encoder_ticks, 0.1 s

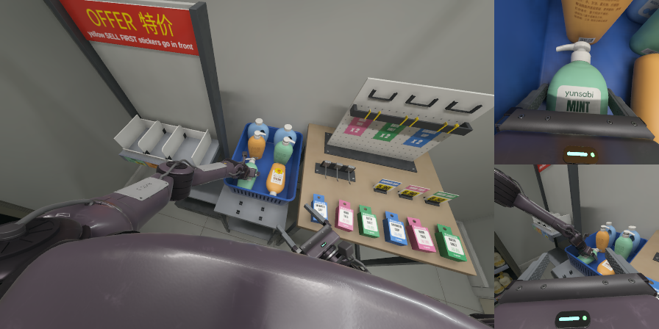R joints -27 74 -56 131 35 15 -154, 294 -109 332, 70 69 -17, 70 -71 0, 110. L joints 48 8 -98 33 -15 -15 -77, 611 96 30, 50 -12 -85, -8 -99 9, 110. Torso joints 771. Base. Camera 123 12 869, 54 10 -84, 19 -98 0
1745,2892,1416,3533,2451,2222,294,110,2589,2144,932,2426,1879,1879,1170,110,771,0,0,2048

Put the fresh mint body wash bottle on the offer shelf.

1745,2892,1416,3533,2451,2222,294,110,2589,2145,932,2430,1878,1877,1169,72,771,0,0,2048
